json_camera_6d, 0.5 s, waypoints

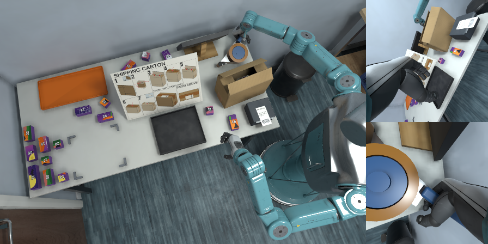R 351 -471 1612, 49 38 79, -68 -40 61, 3, tips 11 13 123, 19 31 101, 5 30 84. L 179 112 1170, -36 29 89, 4 95 -30, 48, tips 16 -15 124, 21 -78 126, 4 -78 125. Base. Camera 2226, -1 -30 -96
{"right": {"position": [0.351, -0.471, 1.612], "rotation": [-0.547, 0.835, -0.058, -0.679, -0.402, 0.614], "gripper": 0.003, "thumb": [0.011, 0.013, 0.123], "index": [0.019, 0.031, 0.101], "middle": [0.005, 0.030, 0.084]}, "left": {"position": [0.179, 0.112, 1.170], "rotation": [0.932, 0.076, 0.355, 0.035, 0.954, -0.297], "gripper": 0.048, "thumb": [0.016, -0.015, 0.124], "index": [0.021, -0.078, 0.126], "middle": [0.004, -0.078, 0.125]}, "base": [0.000, 0.000, 0.000]}

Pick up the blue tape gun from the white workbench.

{"right": {"position": [0.349, -0.473, 1.614], "rotation": [-0.550, 0.833, -0.054, -0.728, -0.447, 0.519], "gripper": 0.003, "thumb": [0.012, 0.013, 0.123], "index": [0.019, 0.030, 0.089], "middle": [0.005, 0.033, 0.080]}, "left": {"position": [0.179, 0.112, 1.170], "rotation": [0.932, 0.076, 0.356, 0.035, 0.954, -0.297], "gripper": 0.048, "thumb": [0.015, -0.014, 0.124], "index": [0.021, -0.078, 0.126], "middle": [0.004, -0.079, 0.125]}, "base": [0.000, 0.000, 0.000]}
